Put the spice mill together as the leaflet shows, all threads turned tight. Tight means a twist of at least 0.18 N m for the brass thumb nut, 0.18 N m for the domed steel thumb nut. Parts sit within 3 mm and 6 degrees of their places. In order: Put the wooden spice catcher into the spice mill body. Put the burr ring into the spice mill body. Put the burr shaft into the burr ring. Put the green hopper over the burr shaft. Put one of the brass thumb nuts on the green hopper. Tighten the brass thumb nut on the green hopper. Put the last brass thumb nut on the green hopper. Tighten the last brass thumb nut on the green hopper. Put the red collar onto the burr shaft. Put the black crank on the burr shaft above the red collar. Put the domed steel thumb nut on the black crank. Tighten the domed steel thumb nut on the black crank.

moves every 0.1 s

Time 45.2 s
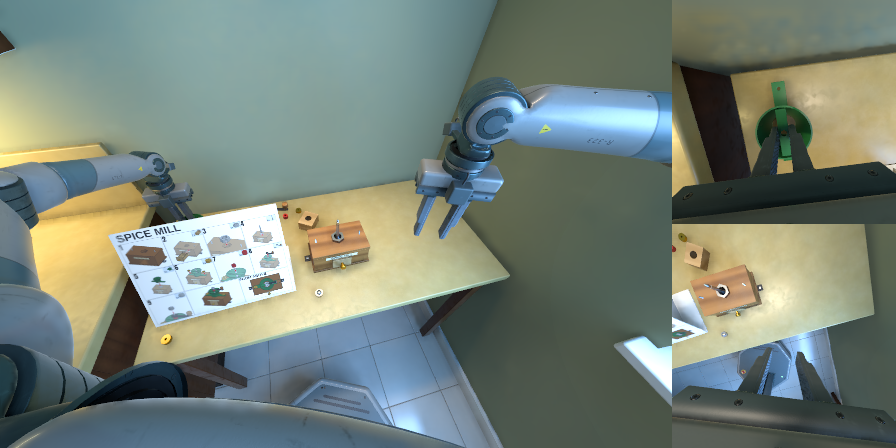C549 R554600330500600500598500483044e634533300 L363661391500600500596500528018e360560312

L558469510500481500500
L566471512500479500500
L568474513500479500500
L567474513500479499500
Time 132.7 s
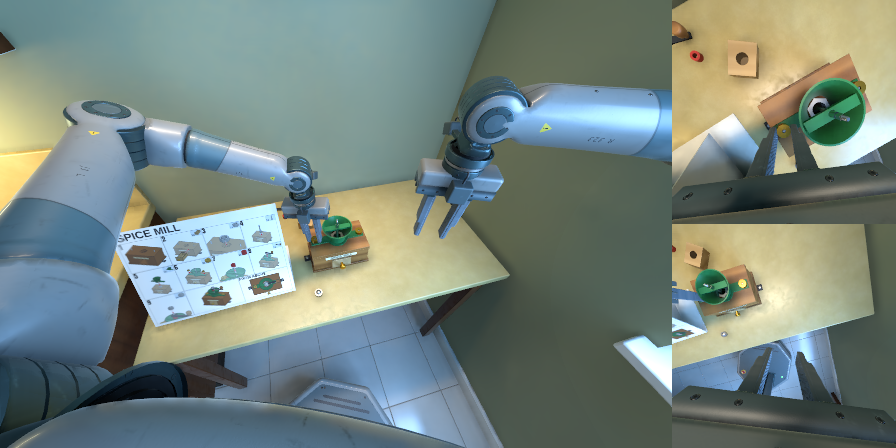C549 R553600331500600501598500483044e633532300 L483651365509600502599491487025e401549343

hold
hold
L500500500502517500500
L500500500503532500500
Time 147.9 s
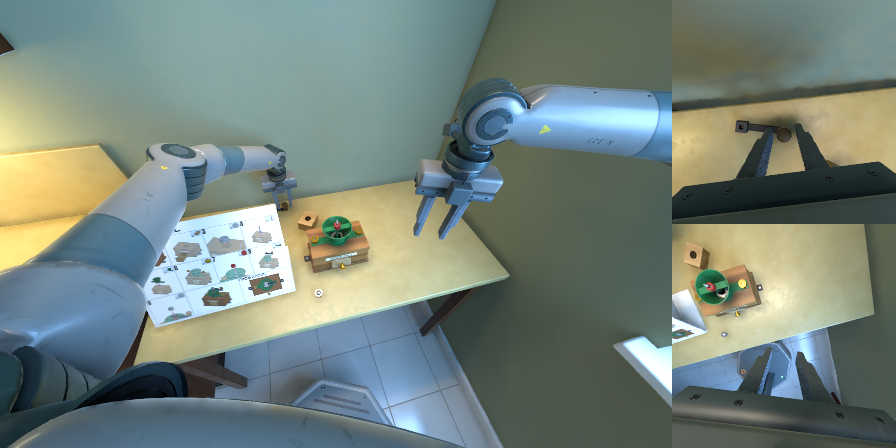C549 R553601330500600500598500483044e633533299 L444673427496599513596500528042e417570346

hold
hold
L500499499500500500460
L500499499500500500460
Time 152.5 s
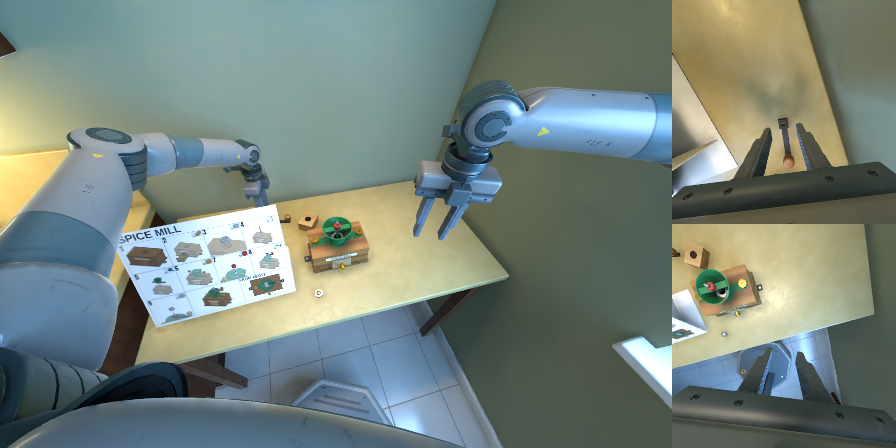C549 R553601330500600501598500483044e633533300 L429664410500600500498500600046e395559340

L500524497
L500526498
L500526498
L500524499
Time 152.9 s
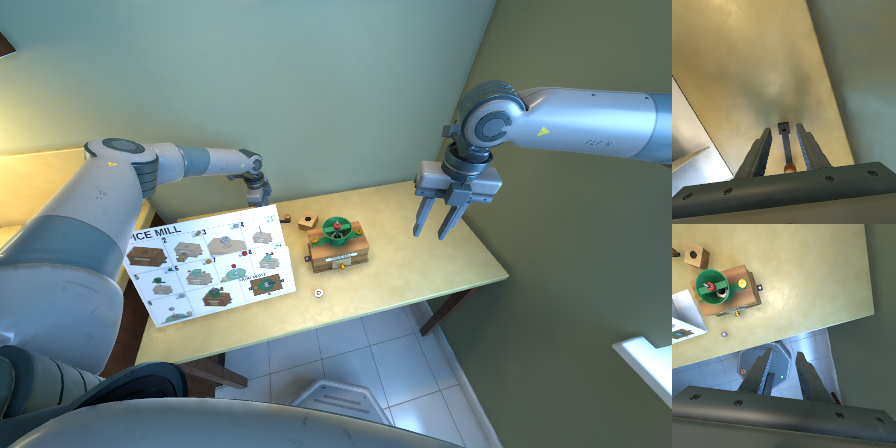C549 R553601330500600500598500483044e633533300 L429673409500600500498500600046e397565340

L501515499
L501507499
hold
hold
L500499498500500500460
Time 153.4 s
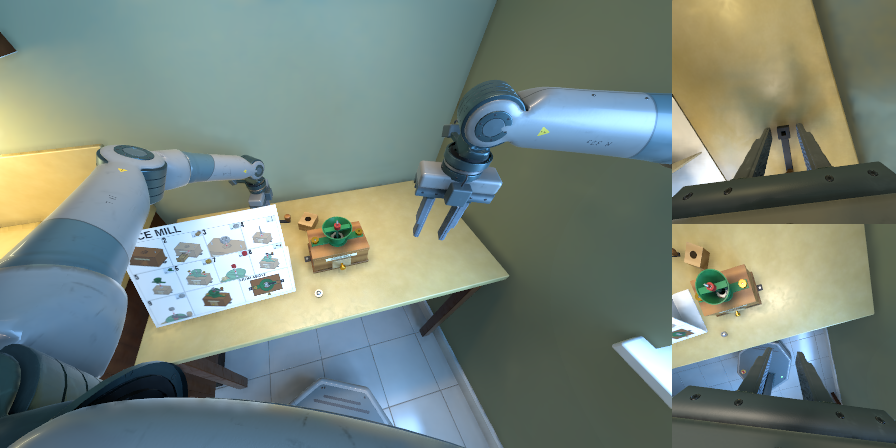C549 R553601330500600501598500483044e633533300 L429677409500600500498500600046e399568341

L500499498500500500460
L500499499500500500460
L500498499500500500479
L500496499
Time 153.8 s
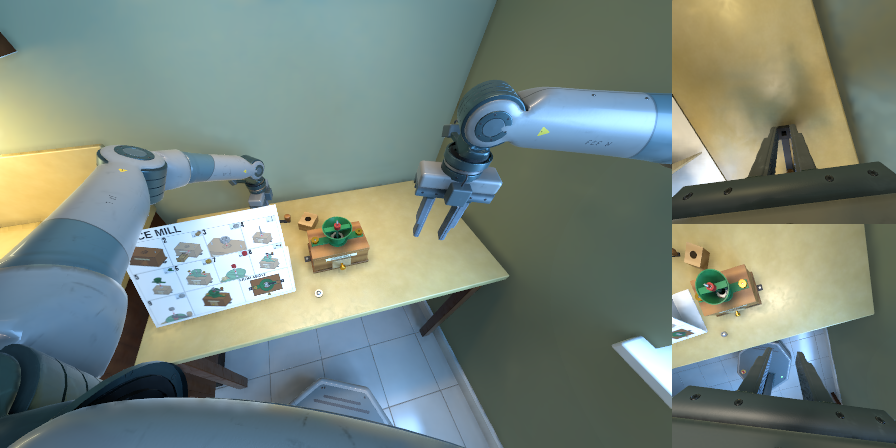C549 R553601330500600500598500483044e633533300 L429678409500600500498500600022e399568341

L504484496
L509469494500499500500
L521455487500498500500
L532449481500497500500
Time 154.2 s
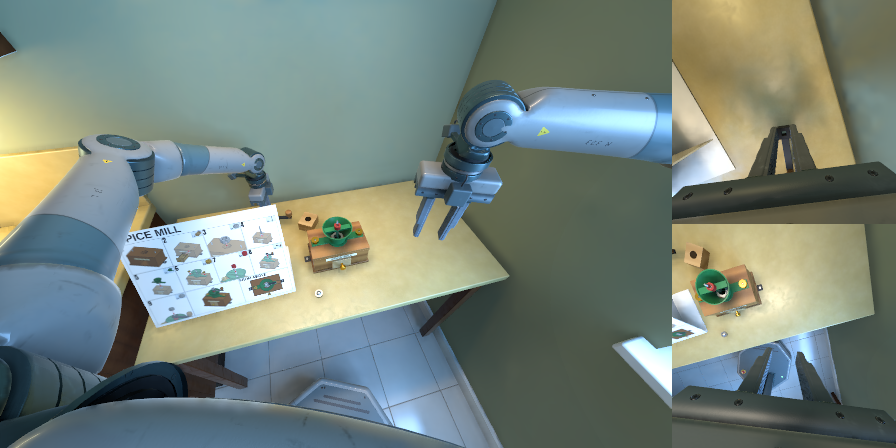C549 R553601330500600500598500483044e633533300 L433668407500600500497500600022e396562340

L540448476500496500500
L543448475500496500500
L544449474499496500500
L545450474499496500500e509468503
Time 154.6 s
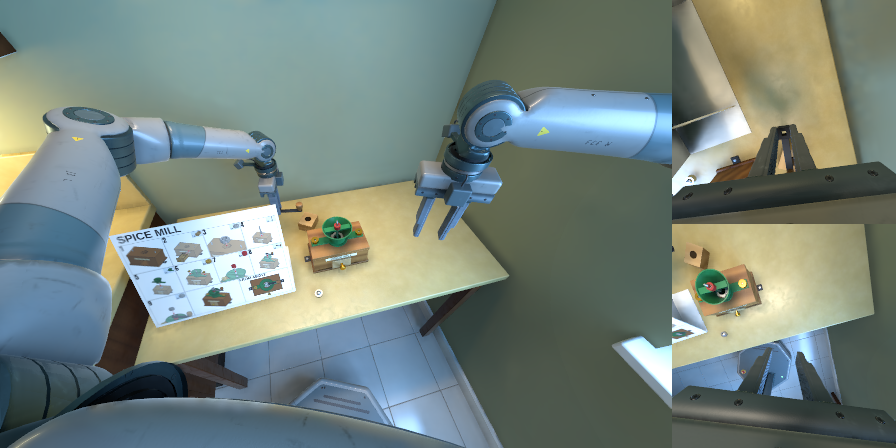C549 R553601330500600500598500483044e633533300 L447651399499600501492499600022e394550340

L548454472499496500500e514471505
L551459471499496500500e520473507
L554466469499495499500e523478508
L556472468500495499500
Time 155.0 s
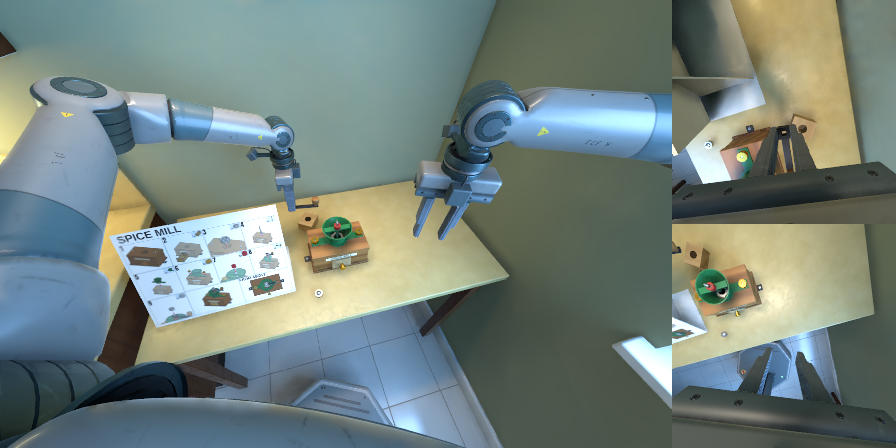C549 R553601330500600500598500483044e633533300 L464637390500600500487500599022e399540342

L558475467500495499500
L558476467500495500500
L559478466499495500500
L557481467499495500500e541486510
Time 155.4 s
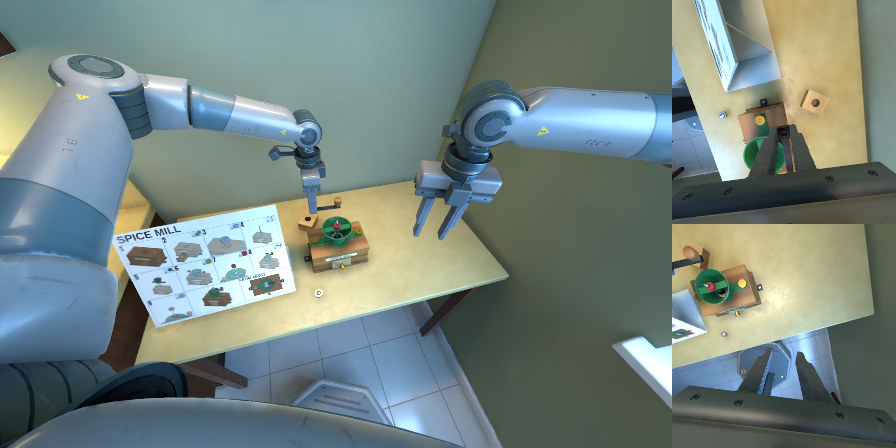C549 R553601330500600500598500483044e633533300 L484630379499600500481500598022e409534344

L550491471500496499500
L538499477500497499500
L522504486500498499500
L510502493
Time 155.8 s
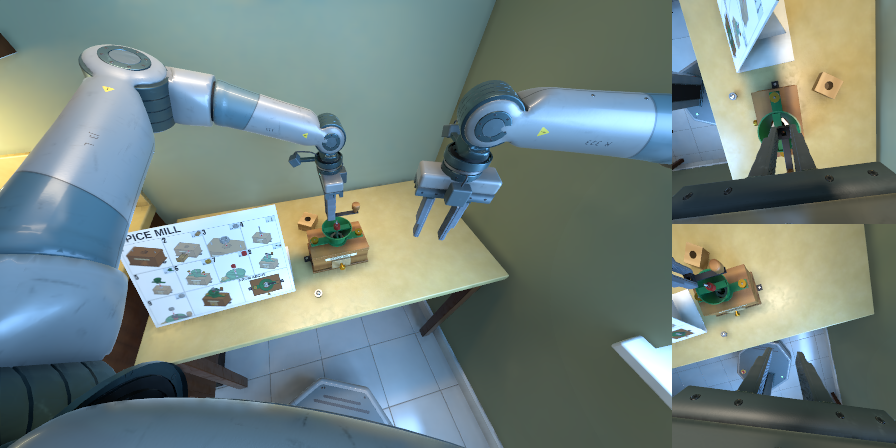C549 R553601330500600500598500483044e632533300 L496629372500600500478500597022e420532347

hold
hold
hold
hold
L507500496500499500500
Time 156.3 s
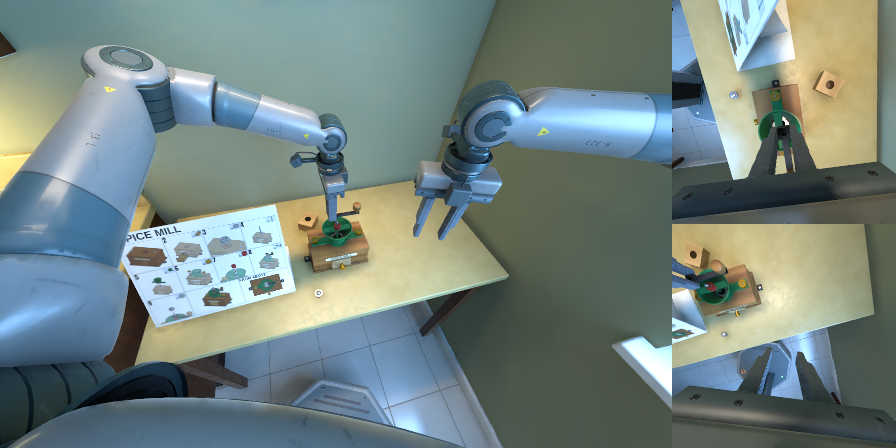C549 R553601330500600501598500483044e633533300 L497629372500600500477500597022e420532347

L513501493
L515503492500498500500
L510504494
L505508496
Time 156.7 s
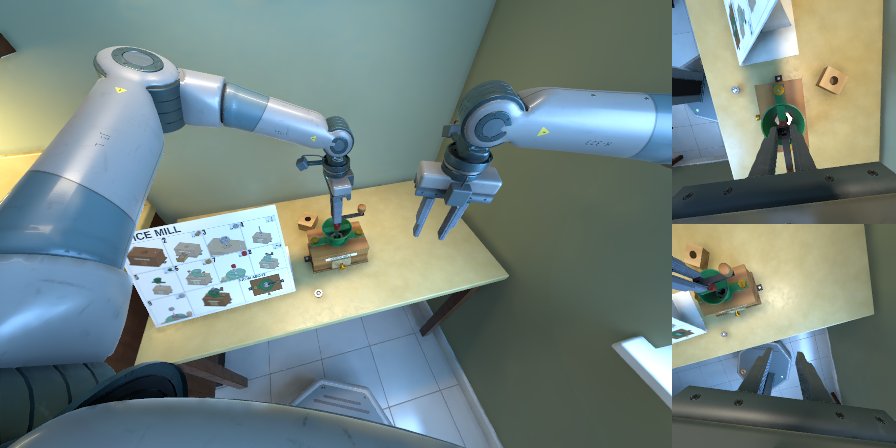C549 R553601330500600500598500483044e632533300 L501630370500600500476500597022e424533348

L501511498
L499512499
L499510499
hold
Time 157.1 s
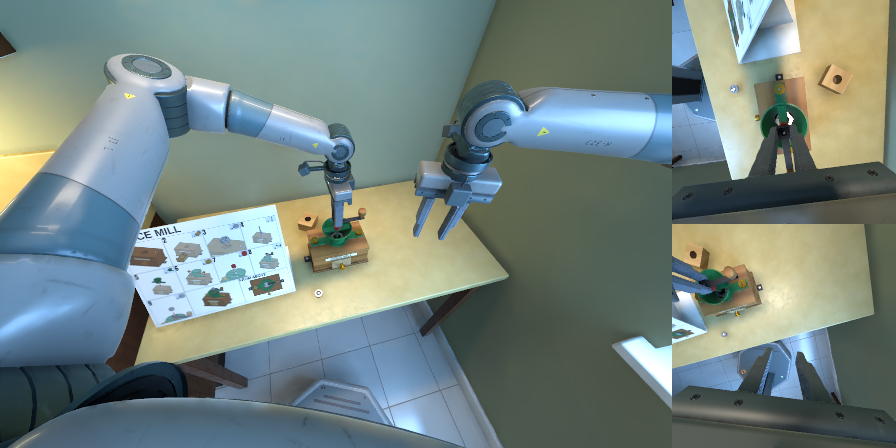C549 R553601330500600500598500483044e633533300 L501634370500600500475500597022e425535348

hold
hold
L499499499
hold
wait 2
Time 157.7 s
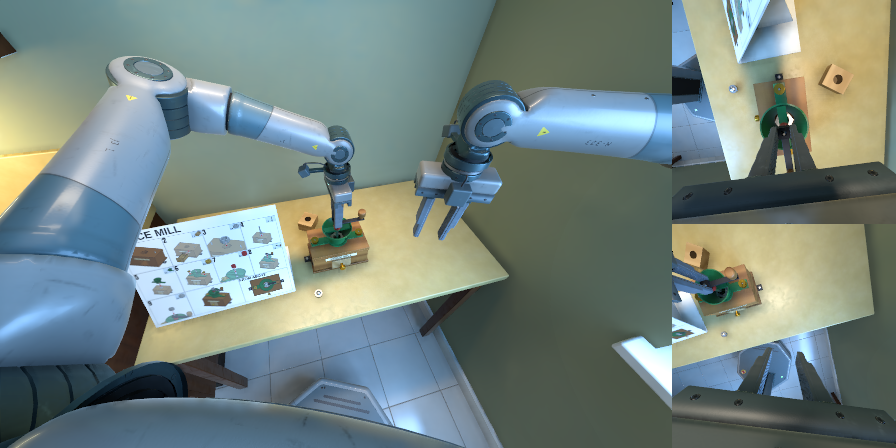C549 R553601330500600501598500483044e633533300 L501635370500600500475500597022e425536348

L500503499
L500506499
L500506499
hold
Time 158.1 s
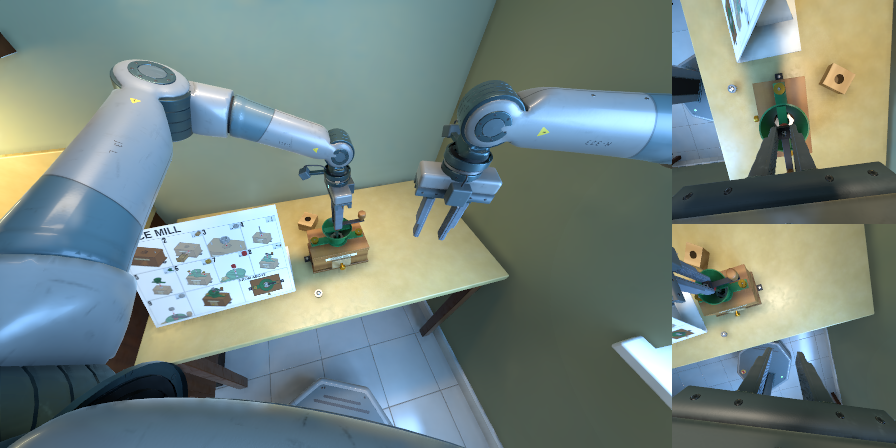C549 R553601330500600501598500483044e633533300 L501637370500600500475500597022e425537349

L499500499
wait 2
R496502504499514502503 L499500499500500500526
R493505510498530505500 L499498498
R489509517496547507500 L499487498
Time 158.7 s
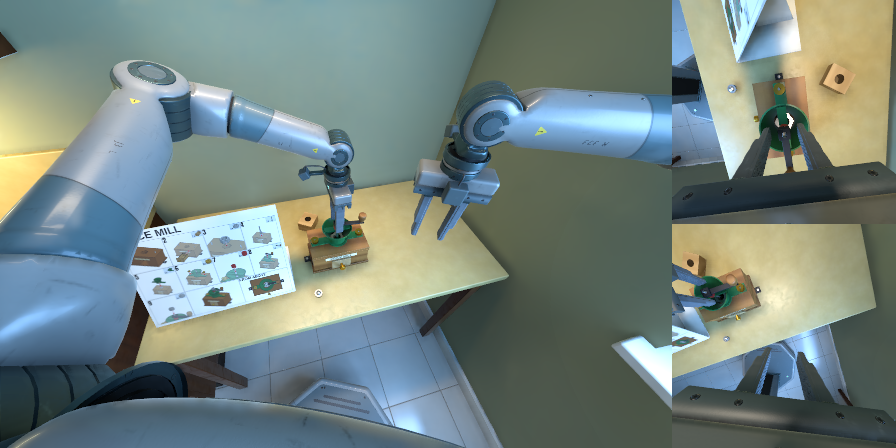C549 R552602332498600500595502470047e632534300 L501637370500600500475500597048e425537349

R487510521494557508500e498509504 L498475494
R486511522492563508500e497510505 L493472479
R486511523490565508500e496508505 L486480461
R485511523488565507500 L481497448
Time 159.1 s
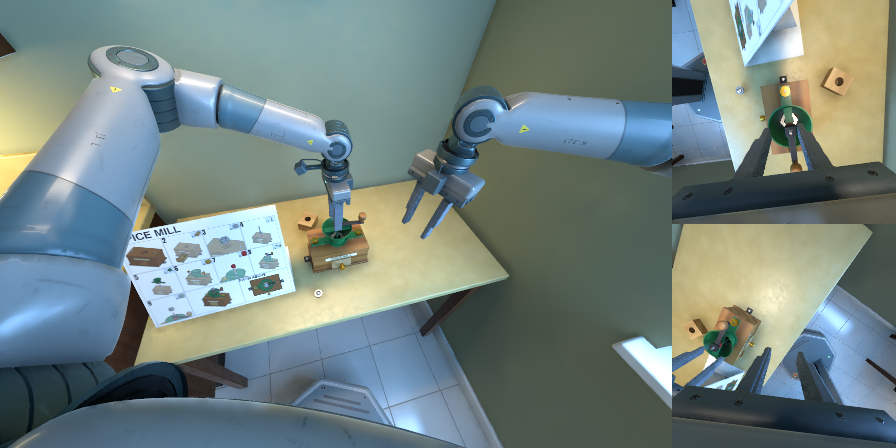C549 R548606339487599496553504415047e631537301 L499630364500600500475500597048e421531347

R485511524486565507500 L479514445
R485511524484565506500 L481530448
R486512524483564506500e494510507 L482541453e493521502
R486512524481563505500e492508508 L485549458
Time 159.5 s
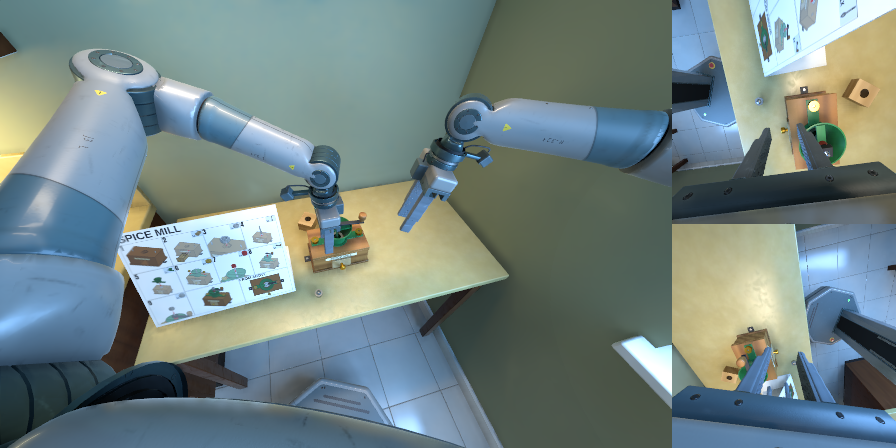C549 R543610348475597492480487403047e630540304 L493637347500600501475500597048e416534346

R486511524479563505500e492509508 L486553461
R486511524477562504500e489508510 L487555463
R486511524475562504500 L487555465
R486511524473561503500 L489551470
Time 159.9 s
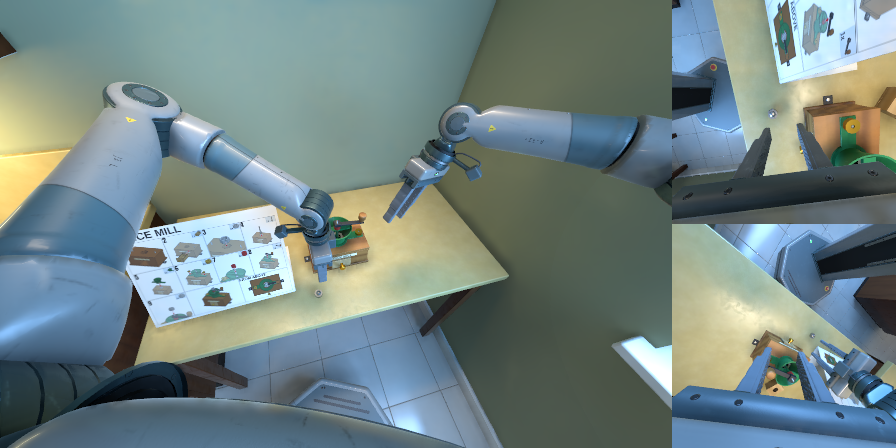C549 R539614356463592489423464447047e626542307 L488656334500600500475500597048e416546348

R486510524471560503500 L491544475
R486510523469559502500 L495537484
R486510523467558502500 L498531492e505525500
R486510524466557501500 L499527497
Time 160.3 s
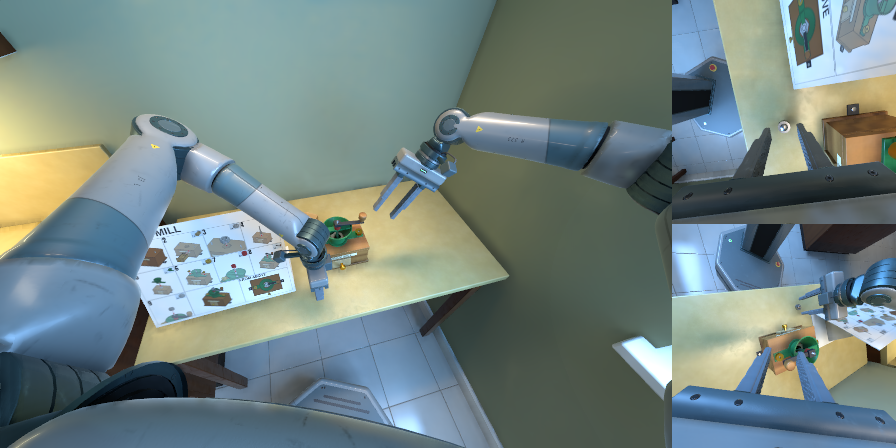C549 R534618365452587486413456524047e622546310 L486670328500600500475500597048e417558348

R486510524464555500500 L499523499e501522498
R486510524462554500500 L500516499e498518498
R486511522462552500500 Le498512498
R485516517469541500500
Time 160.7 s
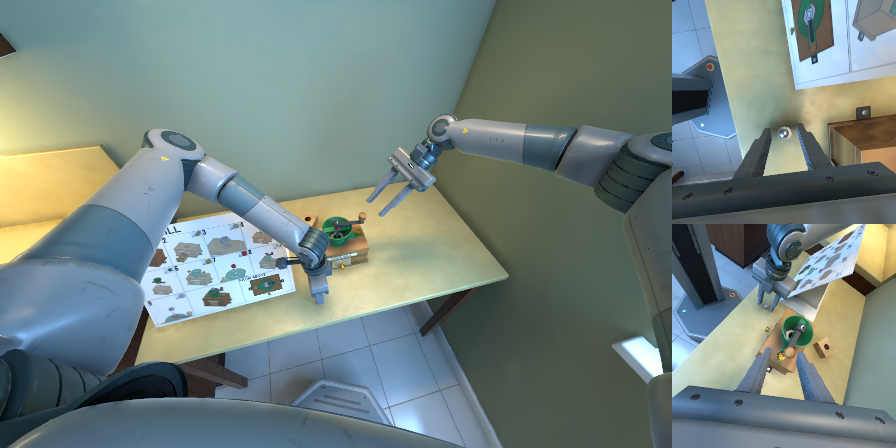C549 R529622373442580483450481585047e615549315 L486677328500600500475500597048e417564347

R484521510478529499500
R483524502488515499500
R483523498
R483520495499502500500
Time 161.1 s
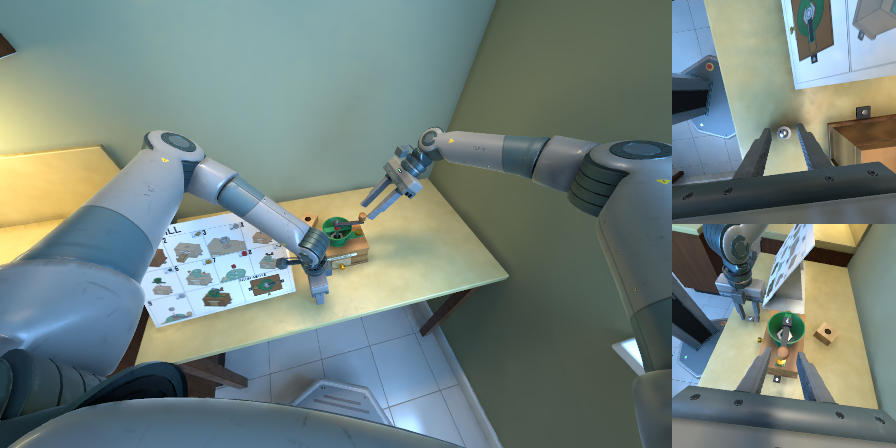C549 R524630376438577483474500596047e610554318 L486677328500600500475500597048e417565347

R485518495
R489512495
hold
hold
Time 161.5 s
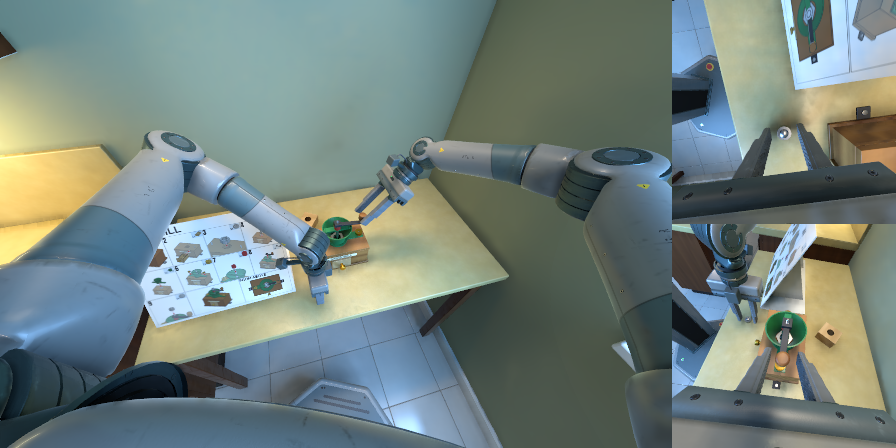C549 R520635375438577483474500597047e608557319 L486677328500600500475500597048e417565347

hold
hold
hold
R500499499500500500480 L500500499500500500460
L500500499500500500460
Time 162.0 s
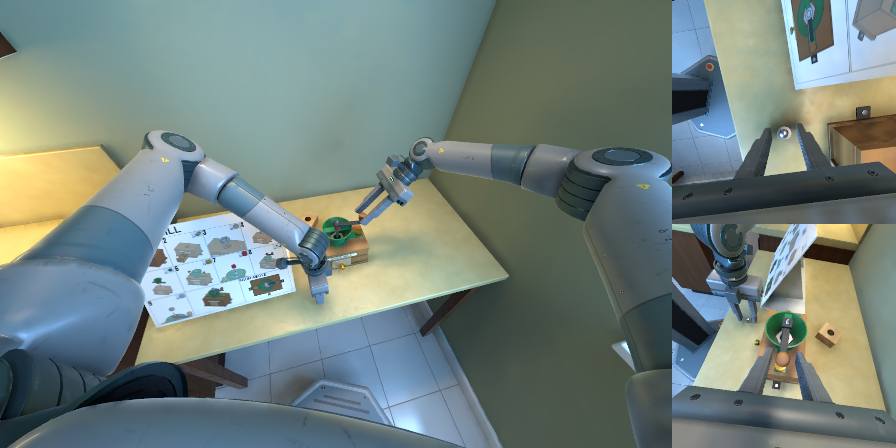C549 R520635375438577483474500597028e608557319 L486677328500600500475500597031e417565347

L500499499500500500469
hold
L500497499500499500500
L501484502501494500500
L503468506501486500500
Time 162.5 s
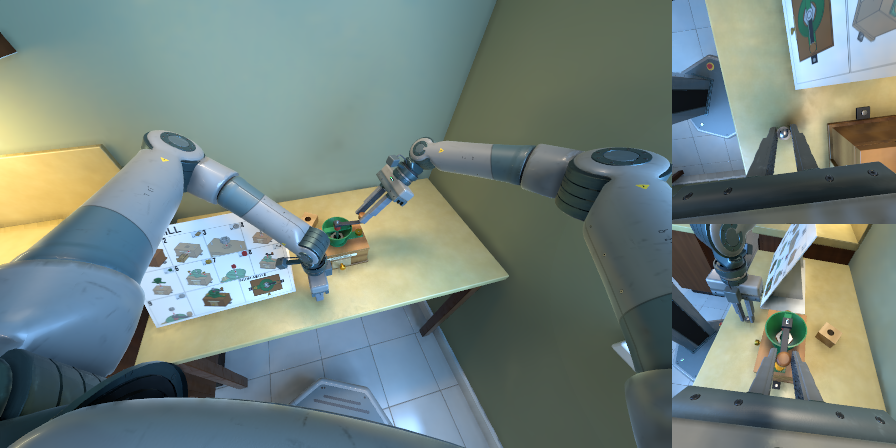C549 R520635375438577483474500597027e608557319 L486676328500600500474500596025e416564347

L508452516500468500500e493474500
L512444525500451500500e494470501
Re496500502 L515440532500438500500e496470501
Re496500502 L516440534500434500500e499472500
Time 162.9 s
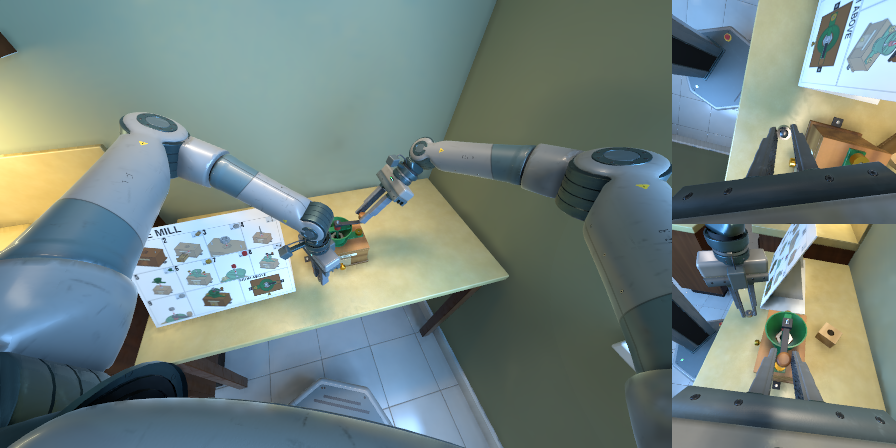C549 R520635375438577483474500597027e608556319 L489658336500600500432500573025e414554347

L517440534500433500500e500472500
L516444534500433500500e505472500
L516450533500433500500e509477501
L516455534500432500500e511477501
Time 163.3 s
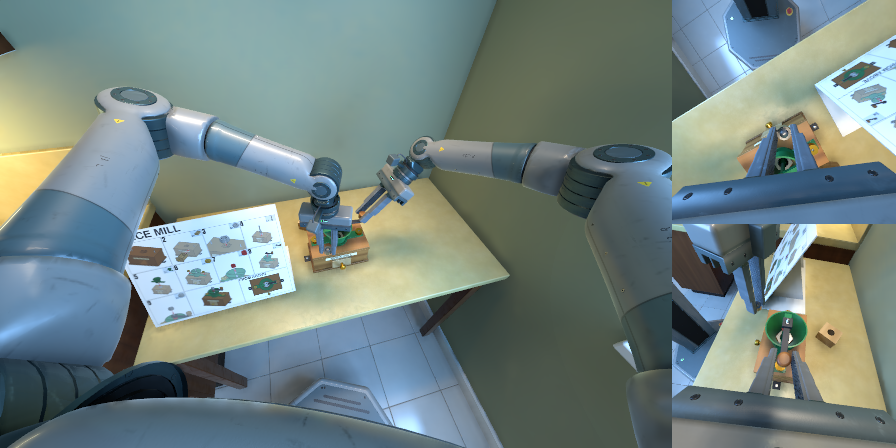C549 R520634375438577483474500597027e608555319 L495639348500600500400500503025e414544347

L517463534500432500500
L516470534501432500500
L516478534501433500500
L516486534501435500500e521494504
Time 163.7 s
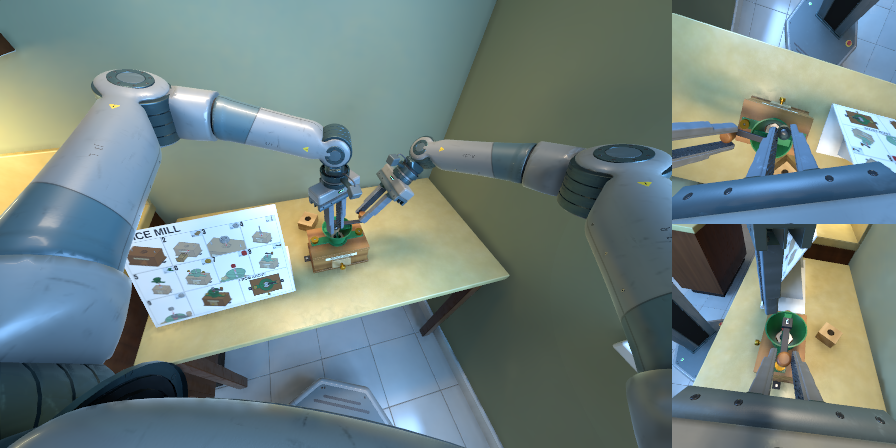C549 R520634375438577483474500597027e608555319 L500628360500600500428500430025e419539348

L514496529500443500500e520499504
L511503523500455500500e519502504
L506506513500472500500
hold
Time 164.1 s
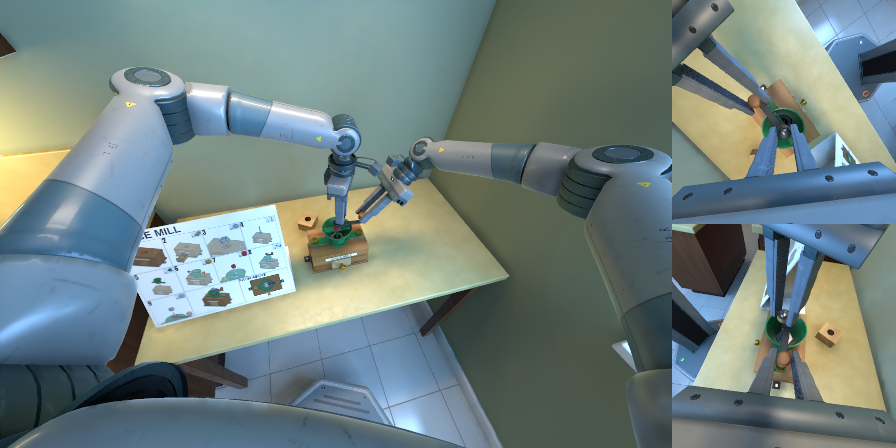C549 R520635375438577483474500597027e608556319 L505629368500600499478499402025e425539349

hold
hold
hold
hold
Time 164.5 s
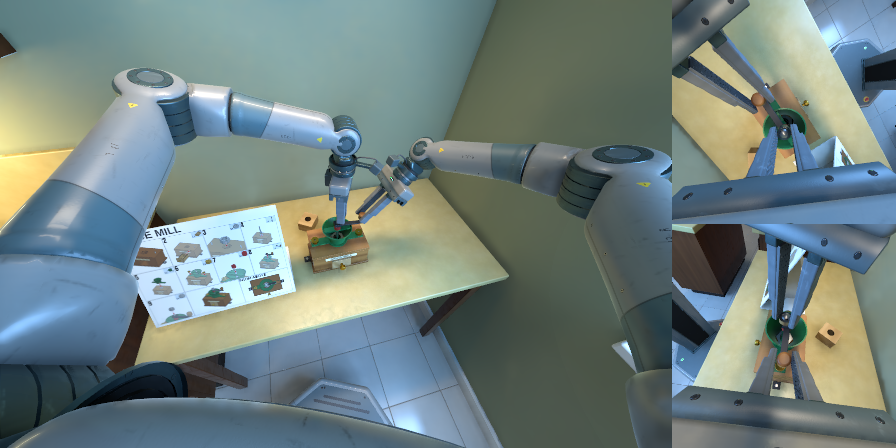C549 R520635375438577483474500597027e608556319 L505629369500600500481500402025e425539349

L495500500
L490501501
L489502501
L492503500
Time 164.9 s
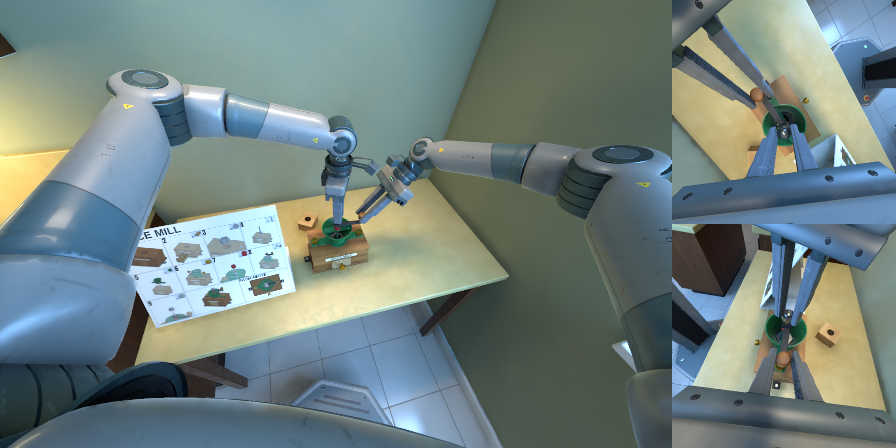C549 R520635375438577483474500597027e608556319 L502630369500600500481500402025e423539348

L496506499
L499509499
L500508499
hold
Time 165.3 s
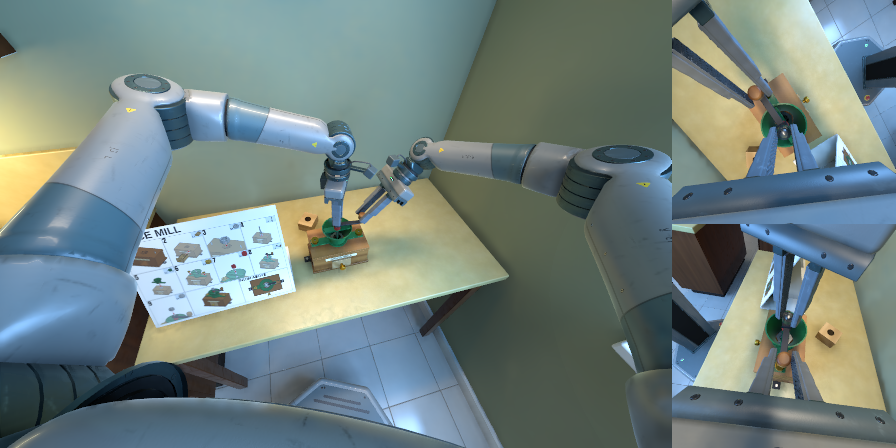C549 R520635375438577483474500597027e608556319 L502633369500600500481500402025e422541349

hold
hold
hold
L500499499501523500500
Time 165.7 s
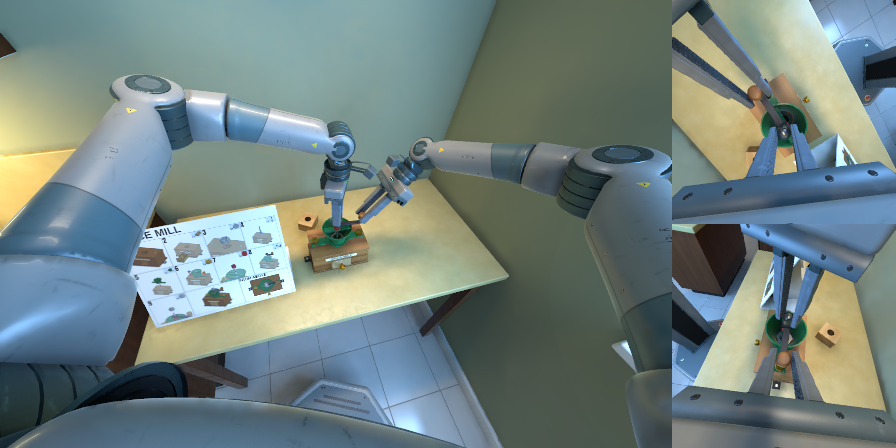C549 R520635375438577483474500597027e608556319 L502633370500600500480500402025e422541349

L500499499501546500500
L500499499500564500500
L499499499500568500500
L499499499500570500500e499503500
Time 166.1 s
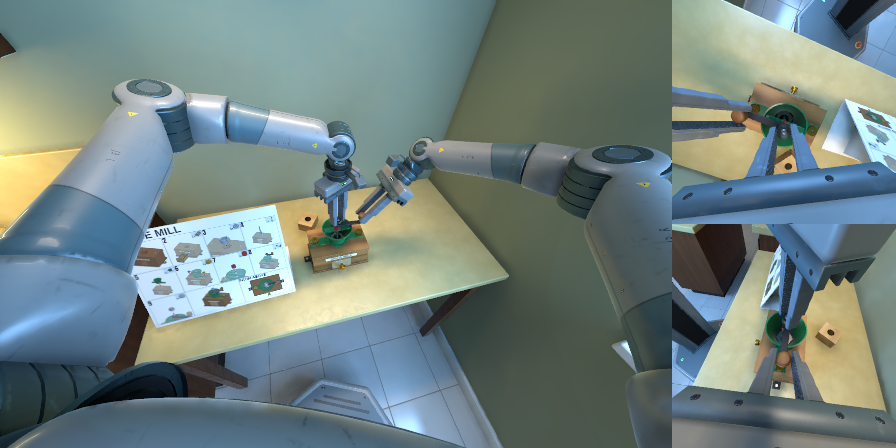C549 R520635375438577483474500597027e608556319 L501633369500600500421500438025e422543349

L499499499500570500500
L500499499501570500500
L500499499500570500500
L500499499500570500500
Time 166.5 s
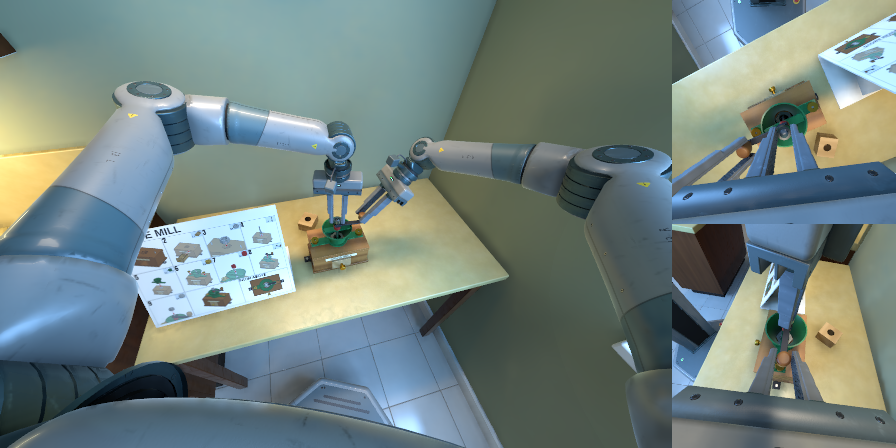C549 R520635375438577483474500597027e608556319 L501633369499600500401499516025e422544349

L500499499500570499500e499503500
L500499499500570499500
L500499498500570499500
L500499498500570500500
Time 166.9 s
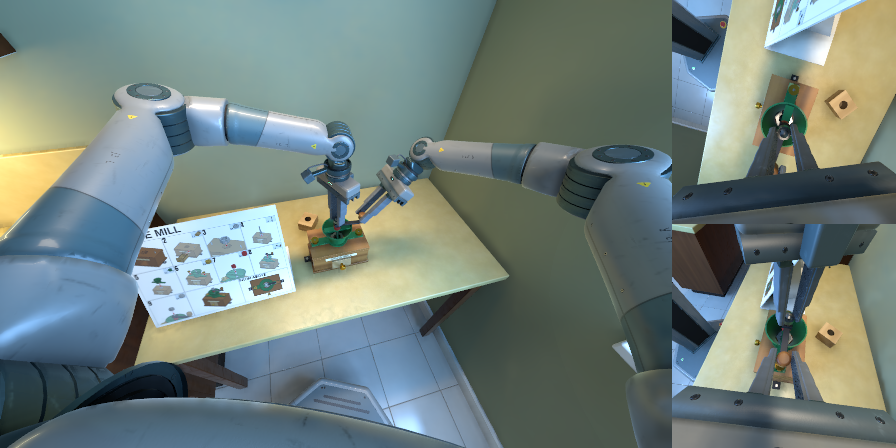C549 R520635375438577483474500597027e608556319 L501633370500600500444500583025e421544349

L500499499500570500500
L500499499500570500500e503505501
L500499499500570500500
L500499499500571500500
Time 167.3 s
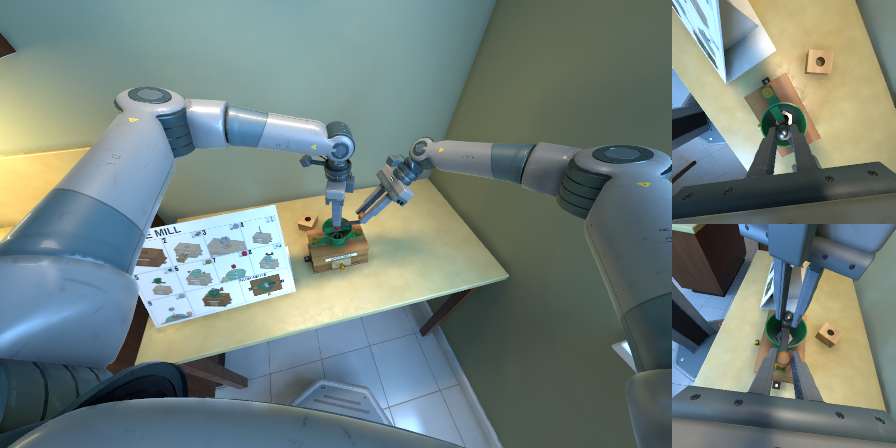C549 R520635375438577483474500597027e608556319 L501633370500600500523500597025e421546349

L500499499500571500500e501502500
L500499499500570500500
L500499499500570500500
L500499499500570500500
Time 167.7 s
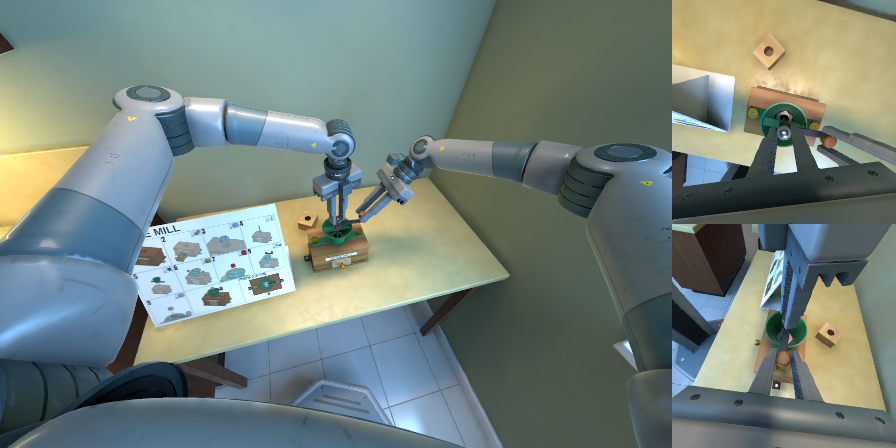C549 R520634375438577483474500597027e608555319 L501632370500600500587500549025e421545349

L500499499500570500500e503502501
L500499499500570500500
L500499499500570500500
L500499498500571500500
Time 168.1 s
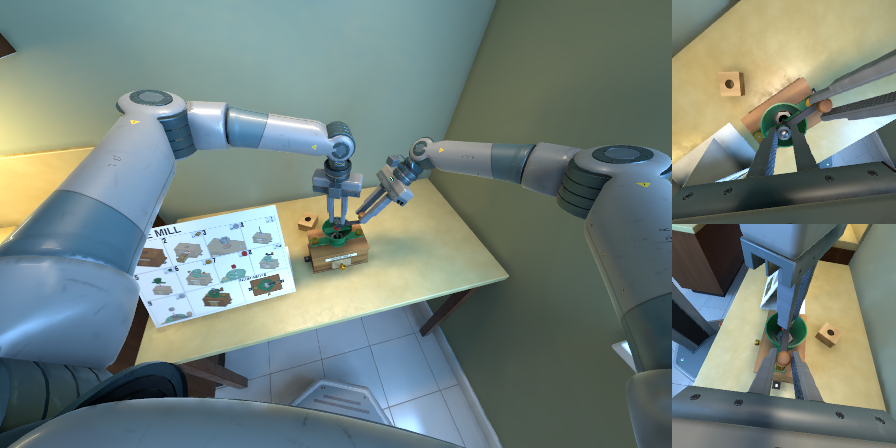C549 R520635375438577483474500597027e608556319 L501633370500600500595500470025e421547349

L500499498500571500500
L500499498500571500500e501501500
L500499498500566500500
L500499498500547500500
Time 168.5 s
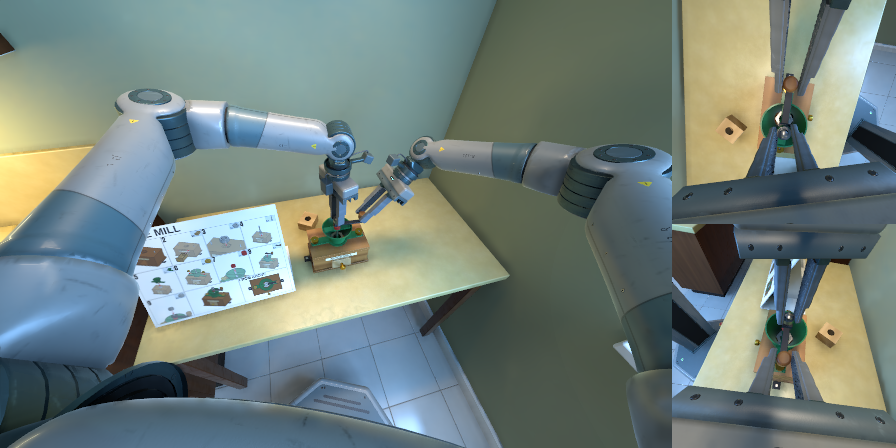C549 R520634374438577483474500597027e608555319 L501632370500600500544500410025e421546349

L501499498500525500500
hold
L500499499
hold
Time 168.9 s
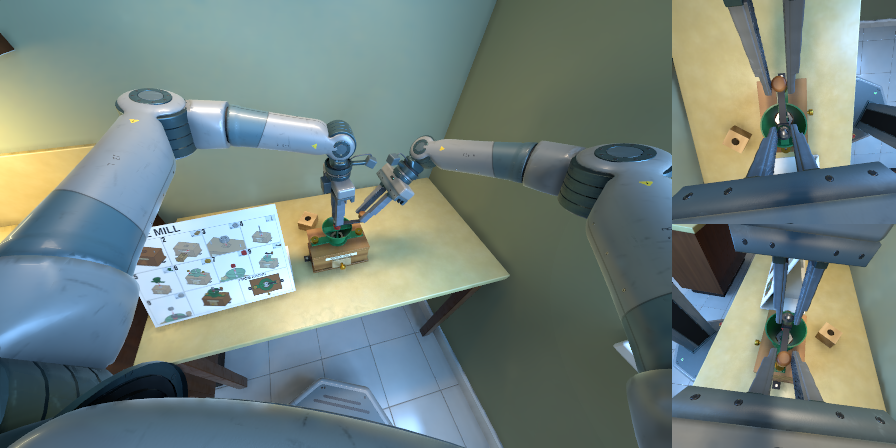C549 R520634375438577483474500597027e608555319 L502632369499600500532501405025e421546349

hold
L500499499500477499510
L500499499500453499507
L500499499500435500500
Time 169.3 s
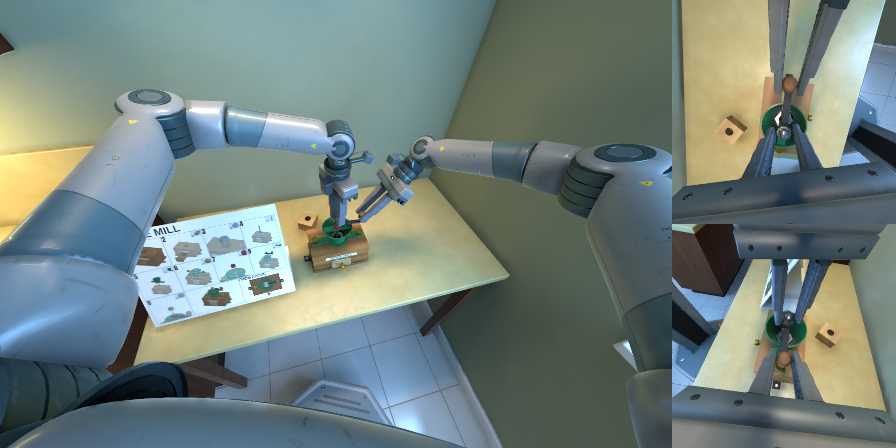C549 R520634375438577483474500597027e608555319 L502632370500600500560500420032e421546349

L499499499500430500500e504499501
L500499498500428500500
L500499498500428500500
L500500498500428500500
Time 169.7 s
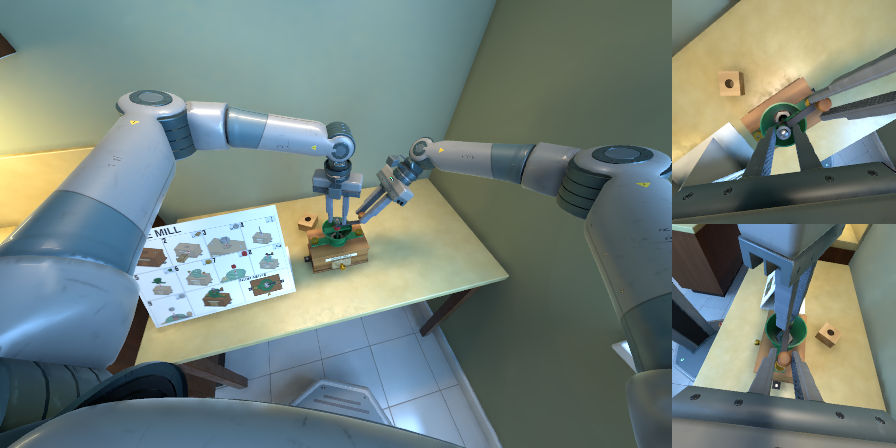C549 R520635375438577483474500597027e608556319 L502633369500600500600500491032e421547349

L499499499500428500500e502498500
L500499499500428500500
L500498499500428500500
L500498499500428500500
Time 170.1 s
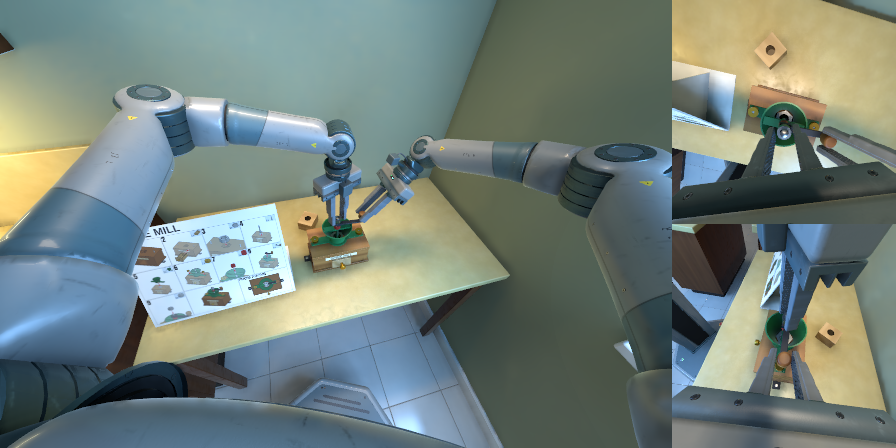C549 R520634375438577483474500597027e608555319 L502632369500600500573500568032e421545349

L500499499501428500500
L500499499501428500500
L500500499500428500500e503500501
L500499499500428500500
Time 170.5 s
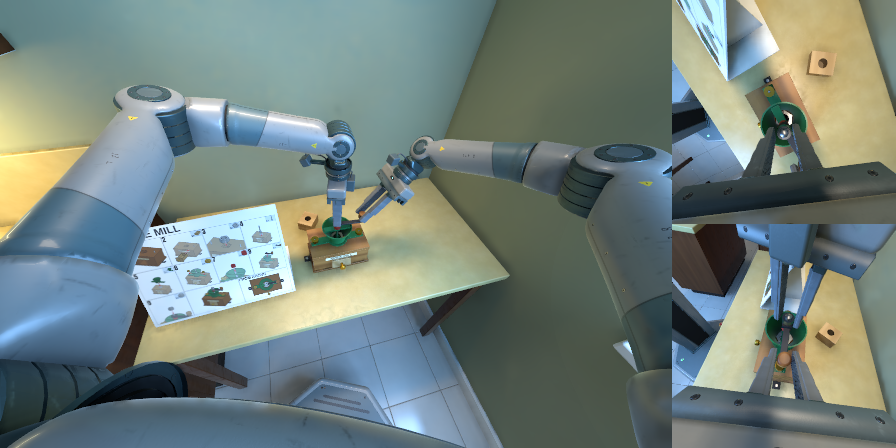C549 R520635375438577483474500597027e608556319 L502633370500600500497500600032e421545349

L500499499500428500500
L500500498501428500500e501499500
L500499499501428500500
L500498499500428500500
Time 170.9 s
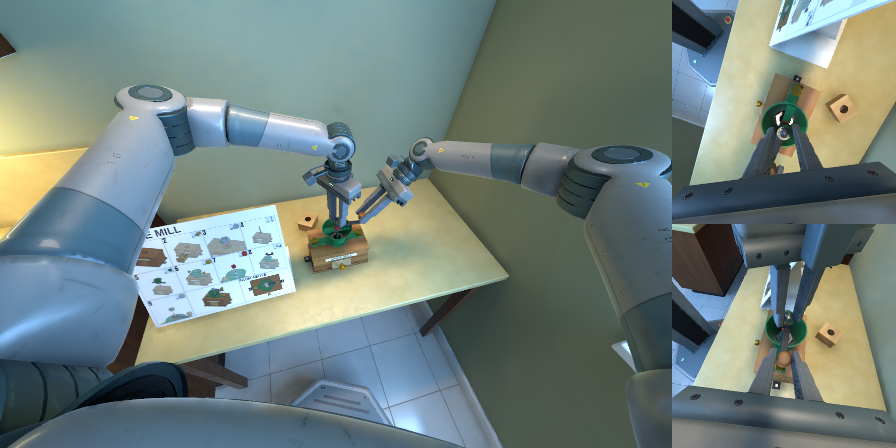C549 R520635375438577483474500597027e608556319 L502633369500600500423500564032e422545349

L500498499500428500500e502496500
L499499499500428500500
L499499499501428500500
L499499498500428500500
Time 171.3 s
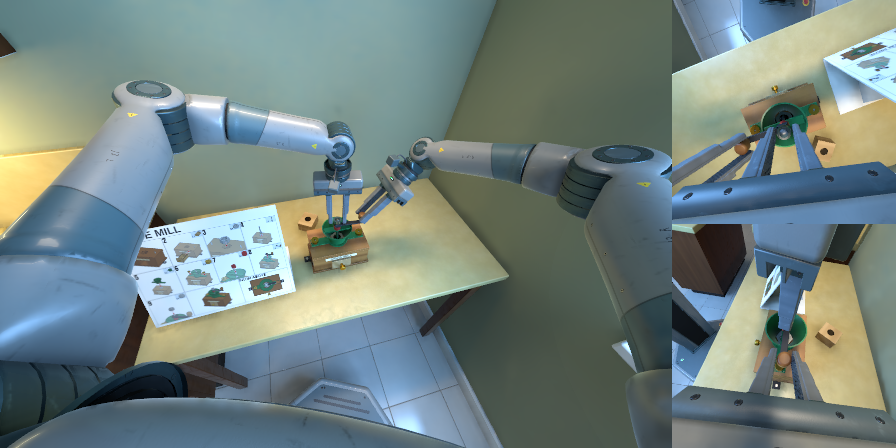C549 R520635375438577483474500597027e608556319 L501633370500600500401500485032e422543349

L500499499500428500500
L500499499500428500500
L500499499500432500500e505498501
L500499498500452500500
